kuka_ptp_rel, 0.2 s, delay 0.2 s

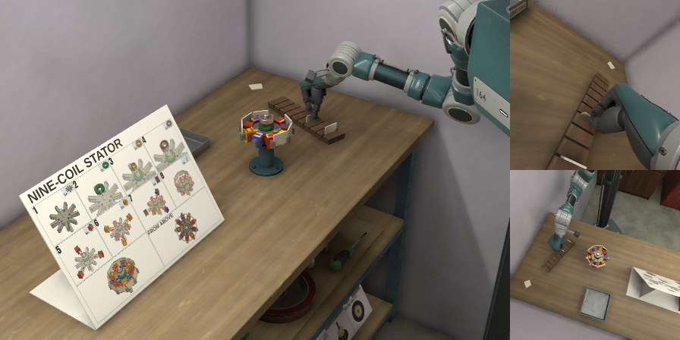R joints -26 22 55 101 18 -67 29, 205 -632 846, 0 0 -100, 34 -94 0, 0, tips 15 38 125, 17 51 125, 7 44 71, -10 40 63, -21 39 57. Torso joints 785. Base. Camera 895 1049 1858, -25 -80 -55, -95 30 -1

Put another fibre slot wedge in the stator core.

PTP_REL {A1 -0.72, A2 0.73, A3 0.82, A4 1.84, A5 1.51, A6 -1.79, A7 -0.63}
SET_middle({middle_x 0.0, middle_y 0.0, middle_z -1.8})
SET_ring({ring_x 0.0, ring_y -0.1, ring_z -1.3})
SET_little({little_x -0.2, little_y 1.0, little_z -0.8})
